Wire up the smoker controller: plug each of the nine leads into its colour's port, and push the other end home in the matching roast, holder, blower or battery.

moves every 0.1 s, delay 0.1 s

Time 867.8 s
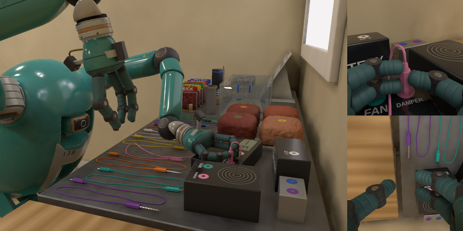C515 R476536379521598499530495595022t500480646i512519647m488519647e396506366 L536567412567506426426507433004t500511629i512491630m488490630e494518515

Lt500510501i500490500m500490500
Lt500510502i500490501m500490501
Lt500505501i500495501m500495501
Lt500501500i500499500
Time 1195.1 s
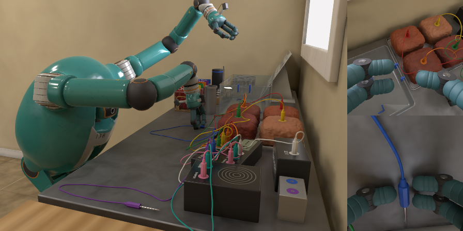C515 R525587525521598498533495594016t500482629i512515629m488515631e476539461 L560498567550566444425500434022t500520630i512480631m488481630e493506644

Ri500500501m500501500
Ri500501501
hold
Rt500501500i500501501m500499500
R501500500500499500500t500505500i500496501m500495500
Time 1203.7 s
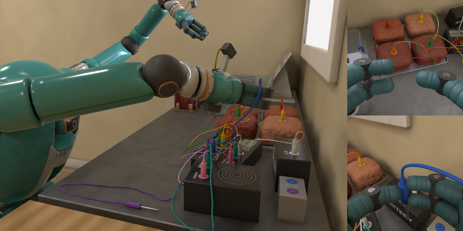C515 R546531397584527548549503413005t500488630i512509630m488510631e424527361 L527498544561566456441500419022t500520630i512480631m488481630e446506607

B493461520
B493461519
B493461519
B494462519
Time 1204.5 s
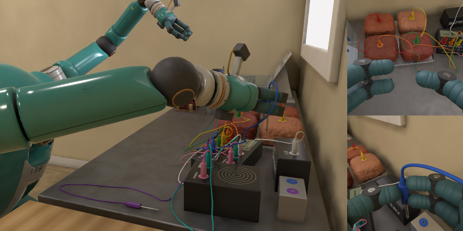C515 R548531386577527558559503419005t500488630i512509630m488510631e430527335 L511498529566566464451500413022t500520630i512480631m488481630e423506582

B494467517
B494469516
B494470514
B495472513
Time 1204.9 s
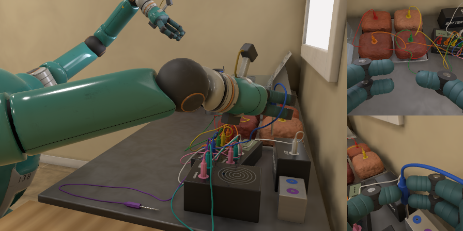C515 R548531381574527561563503422005t500488630i512509630m488510631e434527324 L504498522568566467456500410022t500520630i512480631m488481630e414506570

B496475513
B496477512
B496479511
B496481510
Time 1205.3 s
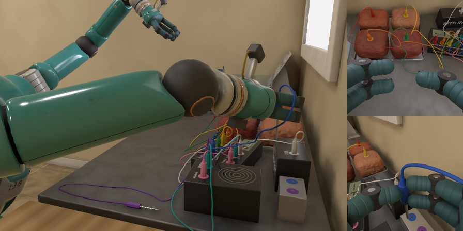C515 R549531377572527564566503425005t500488630i512509630m488510631e437527315 L500498517569566470459500409022t500520630i512480631m488481630e407506561

B497483508
B497485507
B498488506
B498490505
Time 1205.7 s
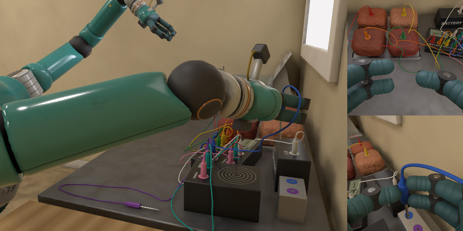C515 R550531374570527566568503427005t500488630i512509630m488510631e439527310 L497498513570566471462500408022t500520630i512480631m488481630e403506554

B499493504
B499496502
hold
hold
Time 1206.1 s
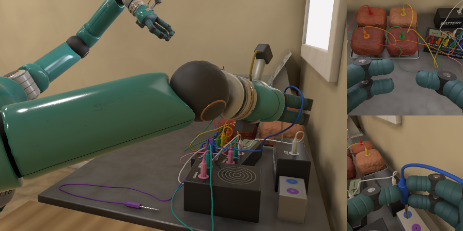C515 R550531373570527567569503427005t500488630i512509630m488510631e440527307 L496498511570566472462500407022t500520630i512480631m488481630e401506551

hold
hold
hold
R506507507
R514517514
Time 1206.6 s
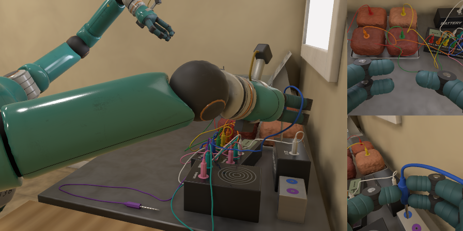C515 R550531374570527567569503427005t500488630i512509630m488510631e440527307 L496498511570566472462500407022t500520630i512480631m488481630e401506551

R522534521
R526544524
R523540522
R517528516501500500500
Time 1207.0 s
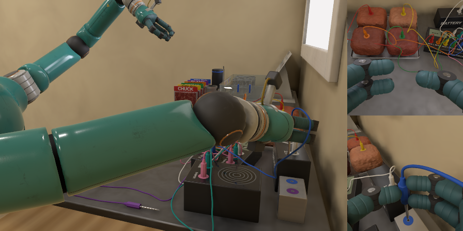C515 R558545382569527567569503428005t500488630i512509630m488510631e449534315 L496498511570566472462500407022t500520630i512480631m488481630e401506551

R509514508
R502504503500500500500
R500500500
hold
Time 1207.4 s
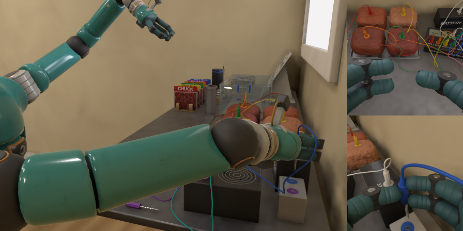C515 R563552387569526567569503428005t500488630i512509630m488510631e453540320 L496498511570566472462500407022t500520630i512480631m488481630e401506551

hold
hold
R499501500
R498506500
R498512500
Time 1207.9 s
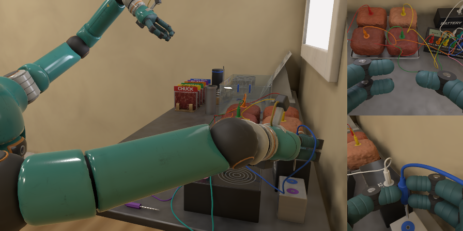C515 R563553387569527567569503428005t500488630i512509630m488510631e453540320 L496498511570566472462500407022t500520630i512480631m488481630e401506551

R499511500
R499508500
R500506500
R500506500
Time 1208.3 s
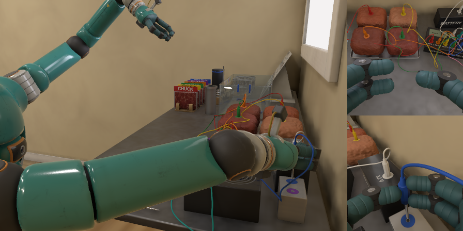C515 R562557387569527567569503428005t500488630i512509630m488510631e452542319 L496498511570566472462500407022t500520630i512480631m488481630e401506551

R500507500
R500507500
hold
hold
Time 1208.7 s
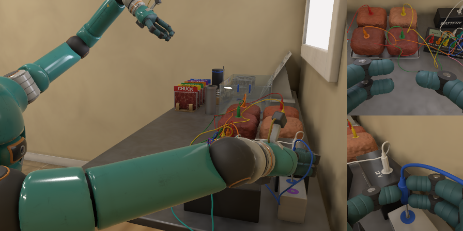C515 R562560387569527567569503428005t500488630i512509630m488510631e452544319 L496498511570566472462500407022t500520630i512480631m488481630e401506551

hold
R500505500
R500510500
R500512500
R500512500
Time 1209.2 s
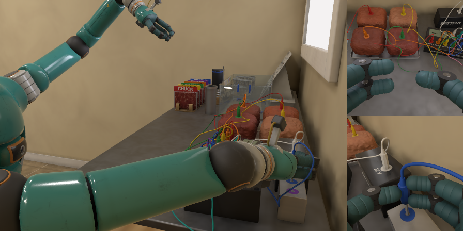C515 R562561387569527567569503428005t500488630i512509630m488510631e452545319 L496498511570566472462500407022t500520630i512480631m488481630e401506551

R500515500t500518487i500486491m500484490
R500518499t500519485i500484490m500482489
R500515499t500521484i500483489m500481488
hold
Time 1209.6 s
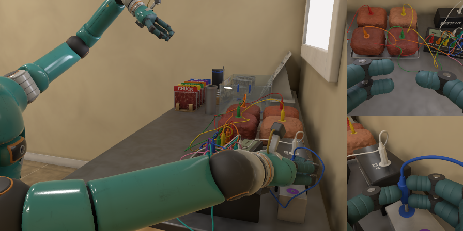C515 R562564387569526567569503428005t500488630i512509631m488510631e452548320 L495498511570566472462500407022t500520630i512480631m488481630e401506551

hold
Rt500522483i500482488m500481488
hold
hold
hold
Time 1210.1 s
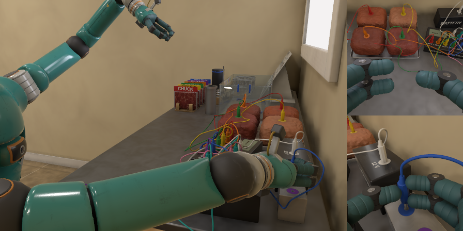C515 R562565387569526567569503428005t500487631i512509631m488510631e452548320 L496498511570566472462500407022t500520630i512480631m488481630e401506551

hold
hold
hold
hold
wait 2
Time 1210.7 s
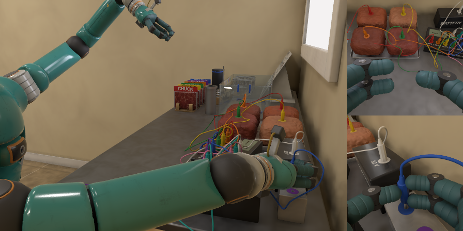C515 R562566387569526567569503428004t500487631i512509632m488510631e452549320 L496498511570566472462500407022t500520630i512480631m488481630e401506551

hold
hold
hold
hold
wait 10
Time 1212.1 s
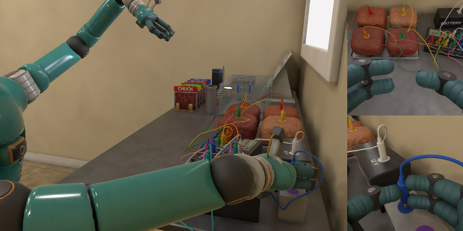C515 R562566387569526567569503428004t500487631i512508632m488510631e452549320 L496498511570566472462500407022t500520630i512480631m488481630e401506551

hold
hold
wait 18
R500501500t500523482m500481489
R501500500t500519485i500486490m500484491
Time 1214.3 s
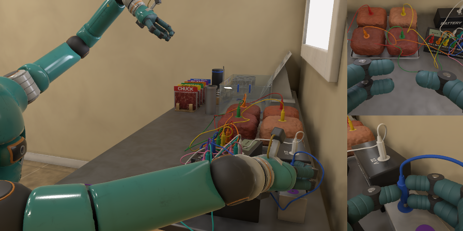C515 R562567387569526567569503428004t500487631i512508632m488509631e452549320 L496498511570566472462500407022t500520630i512480631m488481630e401506551

Rt500508493i500496495m500495496
R501500501499500500500t500497498i500506498m500505499
R503499503496499501500t500494499i500509499m500508500
R504498505493499502500t500493500i500509500m500509501
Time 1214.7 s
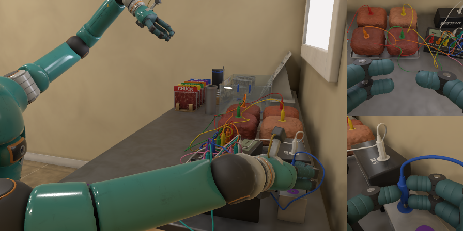C515 R562567387569528567569503428007t500487630i512511630m488511630e453548320 L496498511570566472462500407022t500520630i512480631m488481630e401506551

Rt500494500m500506501e505486505
Rt500498499i500502500m500502500
Rt500501499
Ri500499500m500499500
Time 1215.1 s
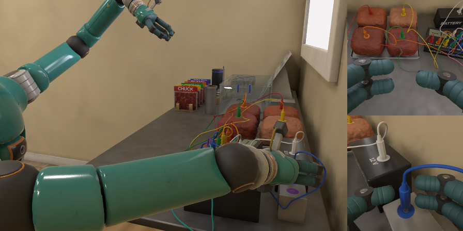C515 R563566388568532566570500428020t500481629i512518630m488518631e454544322 L496498511570566472462500407022t500520630i512480631m488481630e401506551

Rt500506500i500496500m500496500
Ri500495500m500495500
Rm500495500
Rt500503500i500495500m500495500
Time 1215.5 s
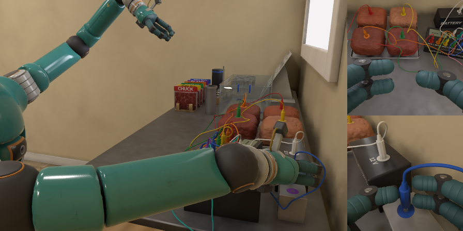C515 R563567388568533566570500428013t500485629i512515630m488515631e454544322 L496498511570566472462500407022t500520630i512480631m488481630e401506551

Rt500498500i500495500m500495500
Ri500495500m500499500
Ri500495500m500501500
Rt500501500i500500499m500499499
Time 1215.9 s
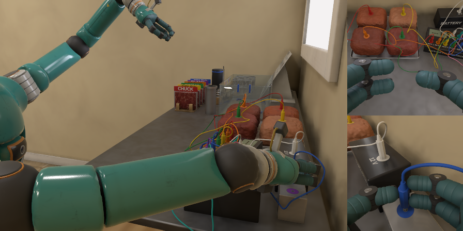C515 R563566388568532566570500428009t500484629i512510631m488511631e454544322 L496498511570566472462500407022t500520630i512480631m488481630e401506551

Rt500508496i500496497m500493497
Rt500513493i500492494m500489494
Rt500510494i500492495m500491495
Rt500511493i500491495m500490494
